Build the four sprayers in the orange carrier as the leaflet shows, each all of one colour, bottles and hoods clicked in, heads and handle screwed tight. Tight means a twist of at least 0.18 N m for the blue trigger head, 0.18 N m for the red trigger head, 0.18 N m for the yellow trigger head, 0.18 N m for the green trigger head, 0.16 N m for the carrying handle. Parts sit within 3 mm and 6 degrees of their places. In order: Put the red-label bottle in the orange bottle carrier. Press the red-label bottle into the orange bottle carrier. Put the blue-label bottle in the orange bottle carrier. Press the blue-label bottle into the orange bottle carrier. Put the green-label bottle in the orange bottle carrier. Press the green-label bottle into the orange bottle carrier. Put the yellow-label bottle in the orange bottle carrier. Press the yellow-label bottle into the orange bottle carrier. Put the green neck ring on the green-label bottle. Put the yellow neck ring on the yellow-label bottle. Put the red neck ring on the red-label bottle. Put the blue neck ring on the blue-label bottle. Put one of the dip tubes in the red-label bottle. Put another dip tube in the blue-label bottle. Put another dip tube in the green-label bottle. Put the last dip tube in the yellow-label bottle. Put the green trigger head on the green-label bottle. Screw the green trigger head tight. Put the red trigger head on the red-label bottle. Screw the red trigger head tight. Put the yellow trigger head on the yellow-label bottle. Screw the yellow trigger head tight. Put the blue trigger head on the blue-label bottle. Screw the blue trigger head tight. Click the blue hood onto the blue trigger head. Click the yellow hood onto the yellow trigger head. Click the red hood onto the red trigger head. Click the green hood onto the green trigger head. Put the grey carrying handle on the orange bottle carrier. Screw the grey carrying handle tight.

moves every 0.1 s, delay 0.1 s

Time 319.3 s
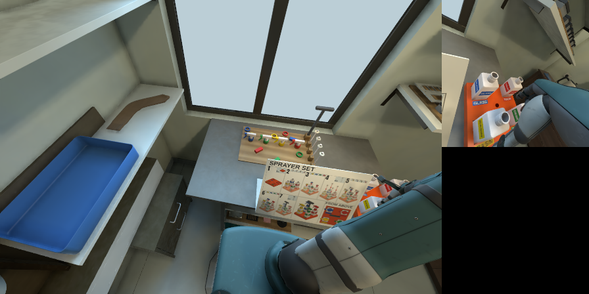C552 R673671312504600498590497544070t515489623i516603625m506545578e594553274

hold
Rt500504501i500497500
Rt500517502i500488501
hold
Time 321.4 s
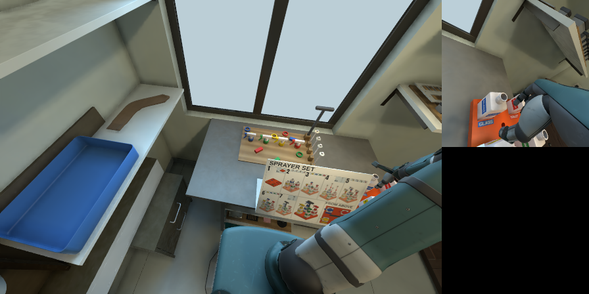C552 R674670332503600498584498554034t515513624i515580625m506543574e595557282

R477497555501490501500
R471497552500490501500
R465498549500490501500
R461499546501490500500
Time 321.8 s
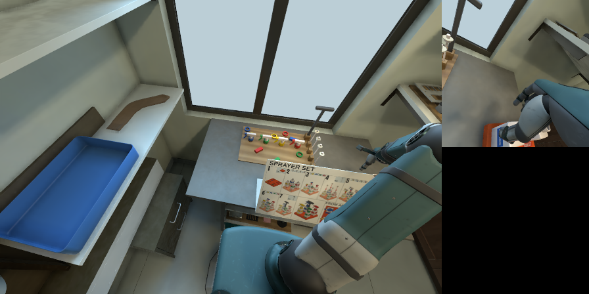C552 R665668354502600499576499565034t515513624i515580625m506543574e592559290

R457499543501490500500
R455500541501490501500
R455500541500490501500
R455502541500490501500
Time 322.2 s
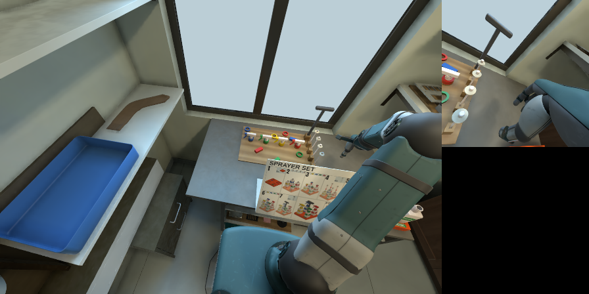C552 R649668372502600500565499576034t515513624i515580625m506543574e586560297

R455505540500491501500
R456511538500491501500
R458518536500491501500
R466527530501493501500
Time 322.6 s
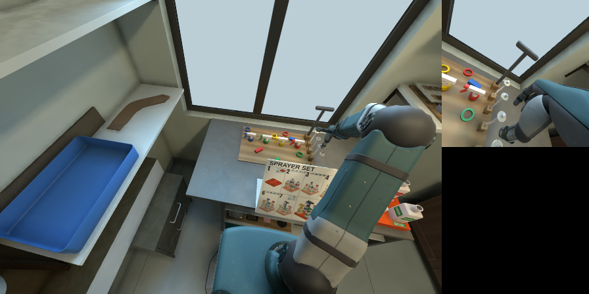C552 R631670389501600500554500584034t515513624i515580625m506543574e580562305

R477535521501496500500
R488543511501498500500
R495550504
R498546501
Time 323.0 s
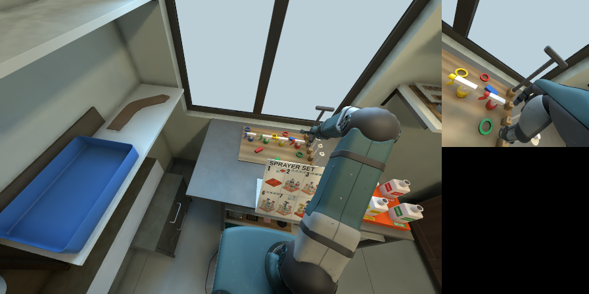C552 R621684398500600500548500588034t515513624i516580625m506543574e579571314

R499537500500500500500
R499522500
hold
hold
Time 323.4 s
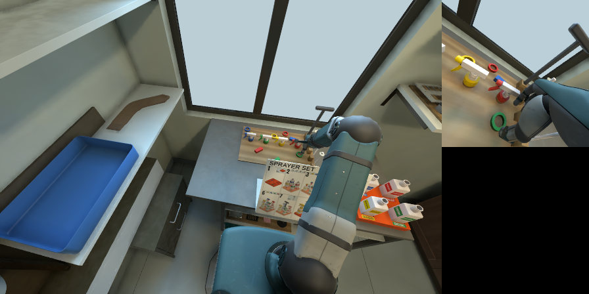C552 R620700398500600500548500588034t515513624i516580625m506543574e582582319

hold
R501509499
R501519500
R500524500
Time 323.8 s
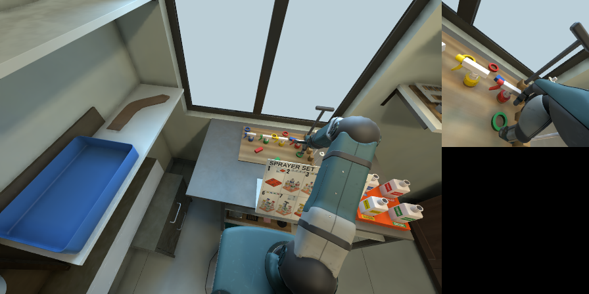C552 R620701398500600500548500588034t515513624i516580625m506543574e582583320

R500523500
R500519500
R500514500
R500507500
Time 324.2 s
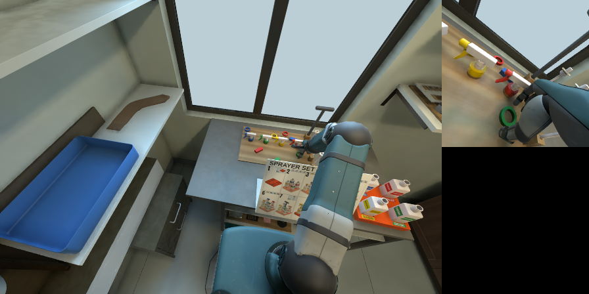C552 R620711398500600500548500588034t515513624i515580625m506543574e583590322

R500503499
hold
Rt500506500i500495500
hold
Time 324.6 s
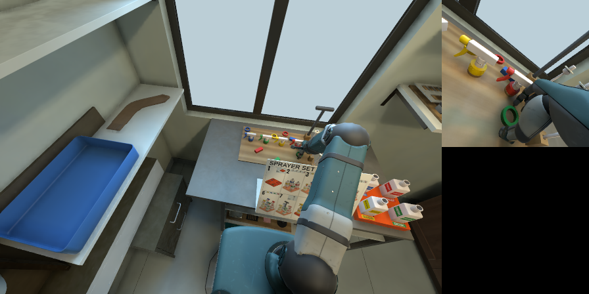C552 R620712398500600500548500588034t516513624i516580625m506543574e584591323

hold
Rt500505500i500495500
Ri500495500
Rt500505500i500495500
Ri500495500
Rt500505500i500494500
Rt500505500i500494500
